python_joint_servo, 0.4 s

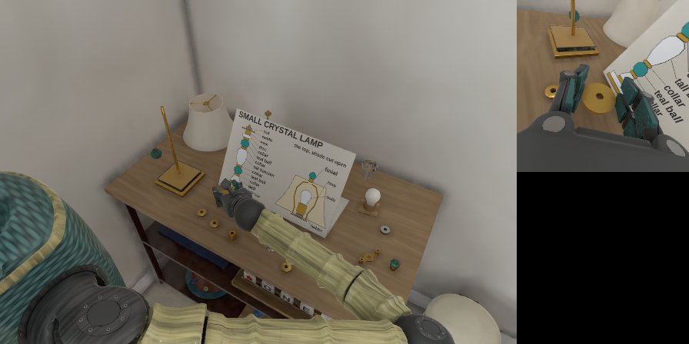R joints 72 58 85 133 31 27 44, 611 -24 81, 47 74 -48, 84 -54 1, 54. Torso joints 564. Base. Camera 29 -544 943, 58 40 -71, 54 -84 -3
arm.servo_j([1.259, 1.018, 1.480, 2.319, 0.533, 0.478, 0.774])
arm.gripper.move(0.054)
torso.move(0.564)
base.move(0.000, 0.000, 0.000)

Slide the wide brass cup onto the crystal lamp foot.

arm.servo_j([1.582, 0.979, 1.256, 2.313, 0.970, 0.509, 0.492])
arm.gripper.move(0.044)
